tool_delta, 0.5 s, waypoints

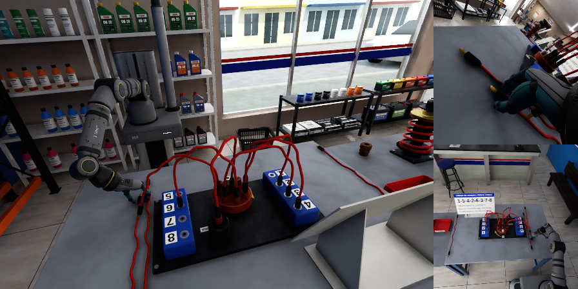R -305 518 558, 2 99 10, 97 -4 24, 27, tips 12 20 104, 18 59 105, 4 59 106. Base. Camera 531, -2 48 88, 100 5 0

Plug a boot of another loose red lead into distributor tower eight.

R500500500500500500473t500509501i500490500m500489500 B500500500
